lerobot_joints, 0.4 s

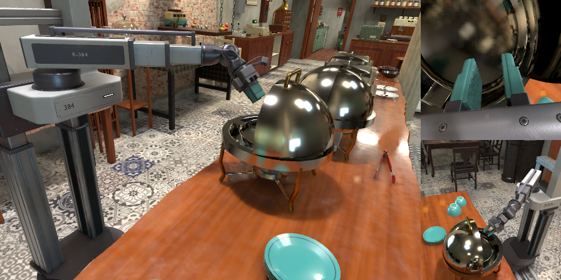R joints -40 96 93 -36 -59 -4, 630 372 1095, 72 -5 -69, 56 -55 62, 27. Torso joints 752. Camera 955 -533 1375, -44 78 -44, 86 51 5
{"j1.pos": -40.4, "j2.pos": 96.1, "j3.pos": 92.6, "j4.pos": -35.9, "j5.pos": -59.1, "j6.pos": -4.4, "grip.pos": 28, "t1.pos": 752.3}

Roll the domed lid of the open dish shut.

{"j1.pos": -41.5, "j2.pos": 90.1, "j3.pos": 86.7, "j4.pos": -48.9, "j5.pos": -53.5, "j6.pos": -10.4, "grip.pos": 28, "t1.pos": 751.7}
